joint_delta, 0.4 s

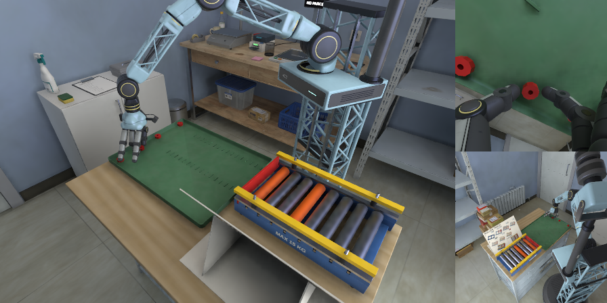R joints 16 62 12 75 -11 42 -61, 866 -110 30, 3 4 -100, 51 86 5, 36, tips 0 -31 175, 30 121 160, 0 28 178, -30 123 158. Torso joints 626. Base. Camera 860 931 715, -30 -74 -60, -93 38 0

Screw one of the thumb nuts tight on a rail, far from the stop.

R500500500500500500500487t500505500i500504496m500492500r500502499 B500500500
